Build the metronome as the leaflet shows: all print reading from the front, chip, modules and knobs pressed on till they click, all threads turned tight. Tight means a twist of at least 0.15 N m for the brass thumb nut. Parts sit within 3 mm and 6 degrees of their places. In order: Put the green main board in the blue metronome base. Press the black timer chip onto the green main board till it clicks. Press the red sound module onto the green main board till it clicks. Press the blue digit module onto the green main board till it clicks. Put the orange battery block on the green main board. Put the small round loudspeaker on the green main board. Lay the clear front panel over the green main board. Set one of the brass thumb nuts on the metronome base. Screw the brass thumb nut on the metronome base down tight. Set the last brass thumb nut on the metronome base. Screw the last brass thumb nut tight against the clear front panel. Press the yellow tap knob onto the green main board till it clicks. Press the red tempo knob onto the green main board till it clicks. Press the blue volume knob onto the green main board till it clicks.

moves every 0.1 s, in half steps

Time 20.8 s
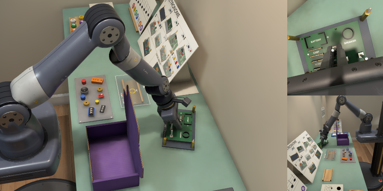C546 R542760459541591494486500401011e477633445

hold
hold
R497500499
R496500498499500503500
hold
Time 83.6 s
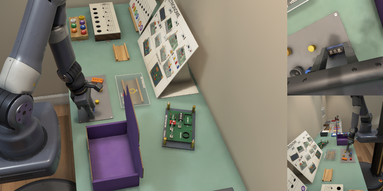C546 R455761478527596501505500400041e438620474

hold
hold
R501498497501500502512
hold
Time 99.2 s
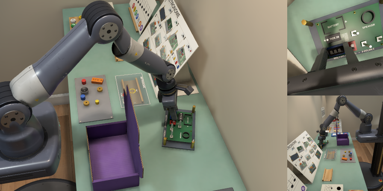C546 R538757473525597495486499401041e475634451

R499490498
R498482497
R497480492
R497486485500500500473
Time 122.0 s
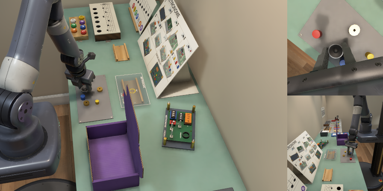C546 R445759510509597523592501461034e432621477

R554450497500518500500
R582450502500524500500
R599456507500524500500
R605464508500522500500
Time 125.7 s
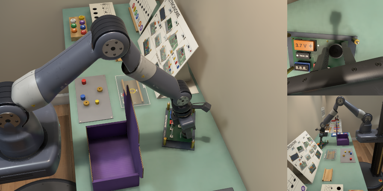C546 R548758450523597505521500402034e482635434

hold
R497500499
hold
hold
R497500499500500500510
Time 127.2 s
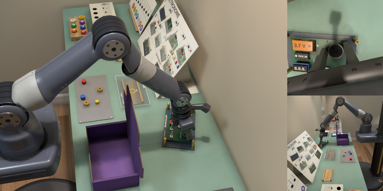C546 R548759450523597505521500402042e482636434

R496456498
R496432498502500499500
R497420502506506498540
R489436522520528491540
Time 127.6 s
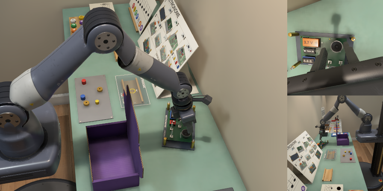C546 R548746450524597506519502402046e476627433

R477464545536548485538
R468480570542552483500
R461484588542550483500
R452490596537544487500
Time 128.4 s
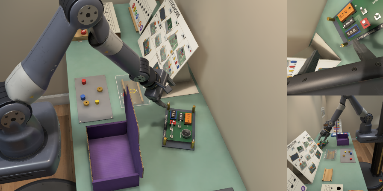C546 R530740484552581527464550421084e462618447

R431502584523524494500
R425504578523522494500
R422506573521520495500
R417508567518520495500
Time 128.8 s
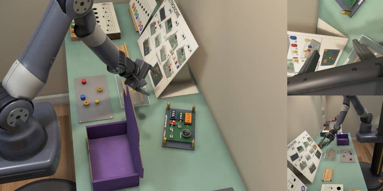C546 R514741501560574530454563438084e454619460

R413510560517520493500
R408512554519520492500
R406514550520520491500
R407516545521522488500
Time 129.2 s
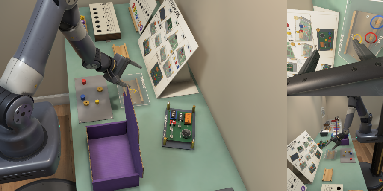C546 R495744513569566529449573455084e442623475

R407518542521524485500
R414520537527532479500
R425522532532536476500
R452524519527530479500
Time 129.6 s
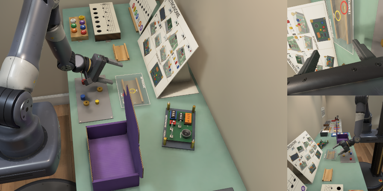C546 R477748521584549523454587481084e424636492

R480522506517520486500
R496514501
R499504498503502498500
hold
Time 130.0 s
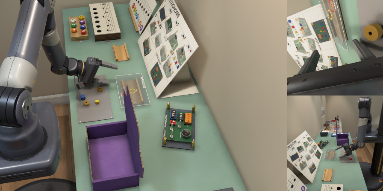C546 R474751522589542518459591493084e420643497

hold
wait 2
R502500499
hold
R502500499
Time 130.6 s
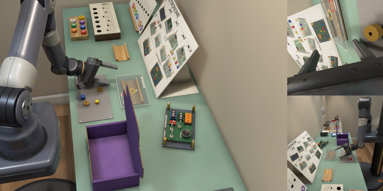C546 R474751522589541518459591493084e420643497

R502498499
hold
hold
R512504499498502501500
R524508500
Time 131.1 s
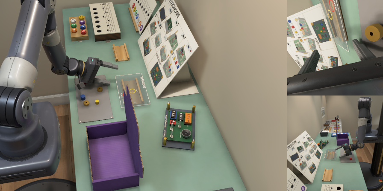C546 R475752523589542518459591492084e421643497

R533508502498502501500
R531506503498502501500
R528504502
R520500501
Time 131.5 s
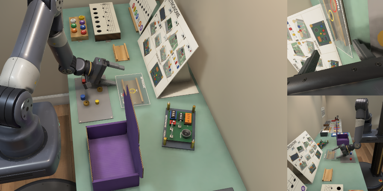C546 R482754523589543516458590492084e426645497

R512498499
R503498501500500500486
R499498498
R496498498500500500478
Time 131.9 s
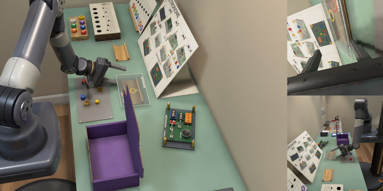C546 R483754524589543516458590492070e427645497

hold
R496498498500500500481
hold
R498500497500500500481
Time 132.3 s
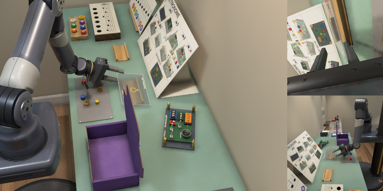C546 R483753524589543516458590492043e427645497

R498500497
R496498498500500500481
R496498498
hold
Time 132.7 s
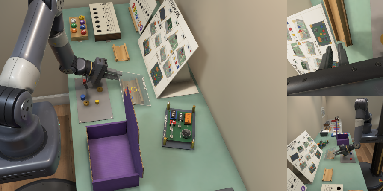C546 R482754523589543516458590492015e426645497

hold
R499498498500500500486
hold
hold
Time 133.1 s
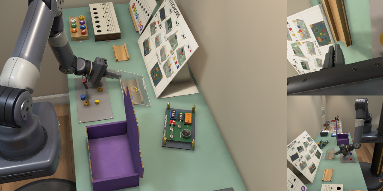C546 R482753523589543516458590491003e426645497

hold
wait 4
R498500497
hold
R498500497501500502500
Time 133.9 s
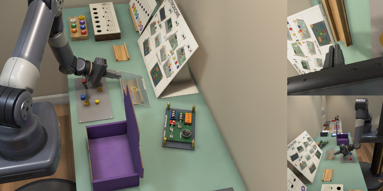C546 R482753523589542516458591492002e426645497

hold
hold
R501482497
R502460496500502500500
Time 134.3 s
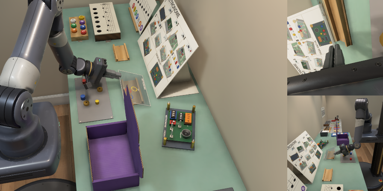C546 R482752523589543516458590492002e426644496

R513430486500508490500
R524412471501514480500
R538408457501514477500
R549412447501512477500
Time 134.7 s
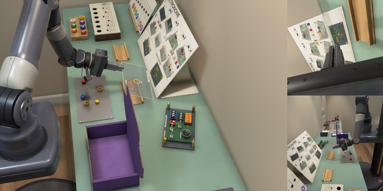C546 R487736518594533510467594495002e426634490

R557424439501510480500
R565436433502510482500
R572452428500510483500
R574464427500510486500
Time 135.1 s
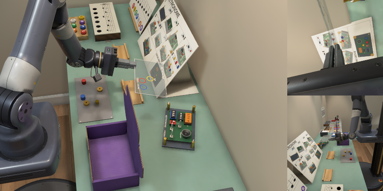C546 R501722505598520503480598498002e435628482

R579478424501510487500
R580490425500512490500
R583506426502514492500
R579520428500514493500
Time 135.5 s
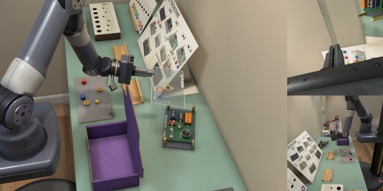C546 R518720489599513494487599500002e449629476

R569542438500512493500
R557560449499510496500
R537566465501506497500
R516560481
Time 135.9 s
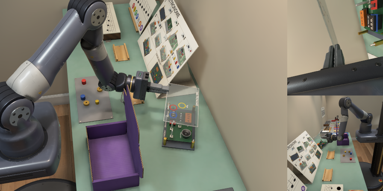C546 R531732479599510487490600501002e463642475

R503556493
R498552501
R498548501
R498538501
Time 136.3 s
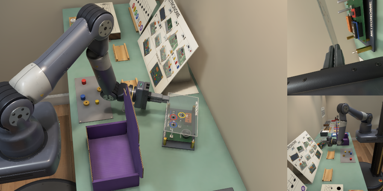C546 R532744478599510487491600501002e467653478

R499522498
hold
hold
R499498498499500498500
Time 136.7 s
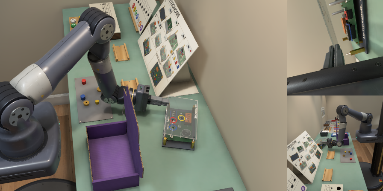C546 R532747478599510487490600501002e468656479

R499498498
hold
hold
hold
R498496497
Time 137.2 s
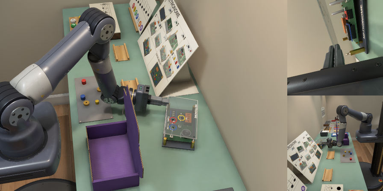C546 R532747478599509487491600501002e468656479

hold
hold
hold
R497504495501498502500
R495512493501498504500
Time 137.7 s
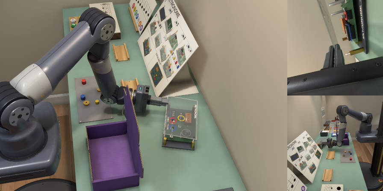C546 R531747478599510488490599501002e468656479

R498516494
R498514497
R499514498
R499512498
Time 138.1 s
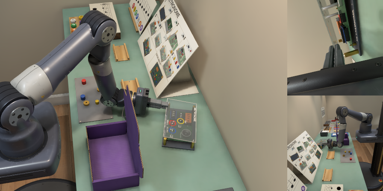C546 R531751478599511488489599501002e469659479

hold
hold
hold
R499498498500500500532
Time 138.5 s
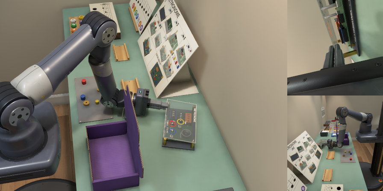C546 R531751478599511488489599501003e469660479

hold
hold
hold
hold
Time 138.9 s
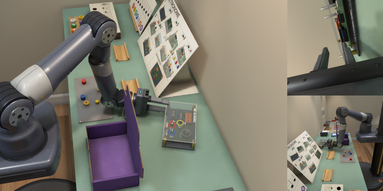C546 R531751478599511488489599501034e469660479

hold
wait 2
R483500500
R466500504499496506500
R466498518497484524500
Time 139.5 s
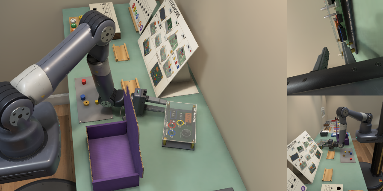C546 R528752478599513489487599500034e467659481

R474496533493472543504
R469496553489460551500
R457500571488452552500
R445502582485446549500
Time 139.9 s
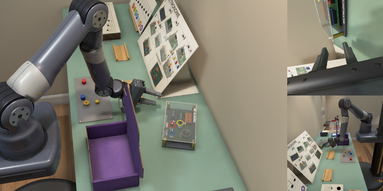C546 R520752490588546513456588485038e462640474

R434504584483444546500
R421506576478442542500
R412506566474440540500
R405508549471440535500
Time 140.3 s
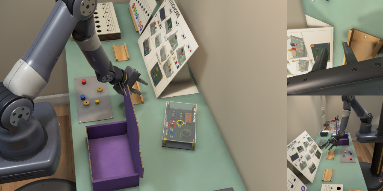C546 R504753506558574534444566451038e455627469

R399510533468440532500
R395512521467440530500
R394512512463440528500
R399512504463440523500
